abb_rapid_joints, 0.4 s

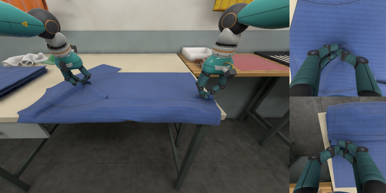R joints 75 45 -76 65 85 -74 -55, 560 -233 808, 0 1 -100, -1 100 1, 0, tips 0 -3 142, 12 7 145, -12 1 143. L joints 69 43 -63 57 -112 62 -60, 649 272 811, 32 -1 -95, 1 -100 2, 0, tips 0 4 141, 12 -6 144, -12 -7 145. Torso joints 485. Base. Head 0 35. Camera 196 0 1058, 81 0 -58, 0 -100 0
T_ROB_R: MoveAbsJ [74.9,44.6,-75.7,64.7,84.8,-74.5,-55.0], vmax, fine, tool0;
T_ROB_R: g_MoveTo 0.0;
T_ROB_R: Set_thumb [0.0,-2.7,141.6];
T_ROB_R: Set_index [11.5,6.9,144.7];
T_ROB_R: Set_middle [-11.5,0.6,142.9];
T_ROB_L: MoveAbsJ [68.6,42.8,-62.9,57.0,-111.9,62.1,-60.0], vmax, fine, tool0;
T_ROB_L: g_MoveTo 0.0;
T_ROB_L: Set_thumb [0.0,3.8,141.1];
T_ROB_L: Set_index [11.5,-5.8,143.9];
T_ROB_L: Set_middle [-11.5,-6.6,144.5];
Set_torso [485.2];
Set_base [0.0,0.0,0.0];
Set_head [-0.1,35.5];

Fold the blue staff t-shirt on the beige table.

T_ROB_R: MoveAbsJ [74.7,44.0,-75.7,63.8,84.7,-74.2,-55.5], vmax, fine, tool0;
T_ROB_R: Set_thumb [0.0,5.3,137.6];
T_ROB_R: Set_index [11.5,-3.1,140.7];
T_ROB_R: Set_middle [-11.5,-3.3,140.8];
T_ROB_L: MoveAbsJ [68.6,42.7,-63.0,57.0,-111.9,62.0,-59.9], vmax, fine, tool0;
T_ROB_L: Set_thumb [0.0,-8.2,135.1];
T_ROB_L: Set_index [11.5,4.2,139.9];
T_ROB_L: Set_middle [-11.5,5.4,139.5];
Set_base [-0.2,0.0,0.0];
